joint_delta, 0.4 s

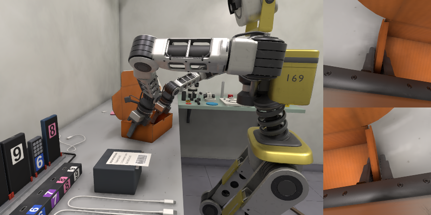R joints 68 56 -94 113 40 -68 74, 471 -250 25, 47 -10 -88, -10 -99 6, 15. L joints 93 3 -124 87 62 -56 89, 504 -20 25, 47 -3 -88, -17 -98 -6, 13. Torso joints 386. Base. Camera 140 786 354, 26 -94 -23, -96 -28 2

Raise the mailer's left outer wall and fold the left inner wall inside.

R499500499498498502500499 L508497507499501480512496 B500500500
